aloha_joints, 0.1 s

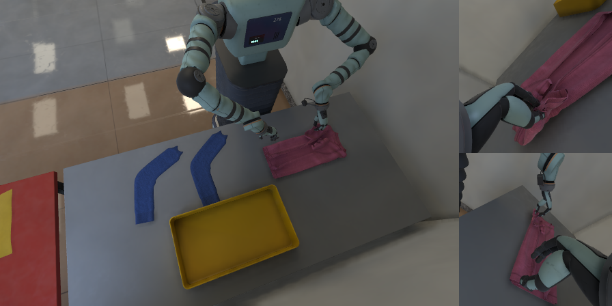R joints 91 49 -115 106 91 -14 1, 421 -71 103, 0 0 -100, 26 97 0, 37, tips 13 15 104, 18 64 105, 3 65 105. L joints 41 59 -68 119 43 -85 112, 419 216 55, -1 0 -100, -99 -14 1, 0, tips 14 -36 103, 19 -49 106, 4 -43 103. Torso joints 315. Base. Camera 790 -418 998, -36 16 -92, 31 95 4
[0.709, 1.030, -1.189, 2.081, 0.748, -1.491, 1.957, 0.00, 0.014, -0.036, 0.103, 0.019, -0.049, 0.106, 0.004, -0.043, 0.103, 1.588, 0.857, -2.002, 1.842, 1.587, -0.240, 0.022, 0.46, 0.013, 0.015, 0.104, 0.018, 0.064, 0.105, 0.003, 0.065, 0.105, 0.315, 0.000, 0.000, 0.000]

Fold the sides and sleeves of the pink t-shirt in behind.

[0.762, 1.069, -1.161, 2.088, 0.865, -1.478, 1.892, 0.00, 0.016, -0.062, 0.089, 0.016, -0.027, 0.095, 0.004, -0.037, 0.100, 1.588, 0.857, -2.002, 1.842, 1.588, -0.240, 0.021, 0.46, 0.013, 0.015, 0.104, 0.018, 0.064, 0.105, 0.003, 0.064, 0.105, 0.315, 0.000, 0.000, 0.000]
